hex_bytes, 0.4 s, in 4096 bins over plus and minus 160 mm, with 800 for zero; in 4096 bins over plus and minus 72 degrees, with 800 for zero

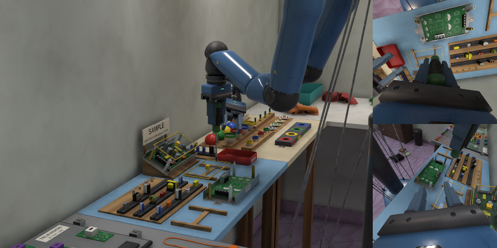R 156 491 1905, -7 51 -86, -96 -28 -9, 45. L 95 435 1788, 0 100 0, -73 0 -68, 30. Base. Camera 650, 0 24 97, 100 1 0

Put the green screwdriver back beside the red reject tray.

8AD9218D66FD9059178477A38A97FB80480164BFFF800800800
